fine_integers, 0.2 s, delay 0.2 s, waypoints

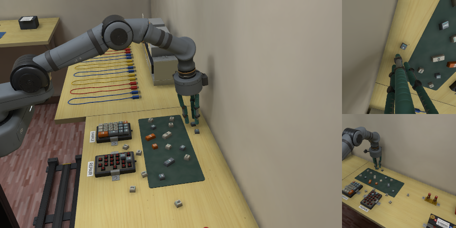R 736 120 31, 13 2 -99, -45 -89 -8, 30. Base. Camera 486 -831 687, 14 83 -54, 98 -17 -1
73552,12047,3127,-29987,7142,-1888,2997,0,0,0

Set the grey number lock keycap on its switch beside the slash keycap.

74178,12139,2927,-29902,7100,-2028,3000,3,-60,-1
